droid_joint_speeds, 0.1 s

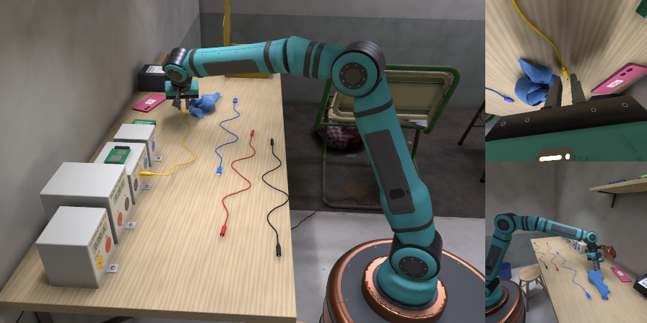R joints 10 22 81 -28 62 66, 902 -246 36, 20 -45 -87, 92 40 0, 17. Camera 352 983 675, 21 -81 -55, -96 -26 1

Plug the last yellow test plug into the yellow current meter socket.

[0.01, 0.01, 0.04, -0.01, -0.06, 0.02, 0.84]
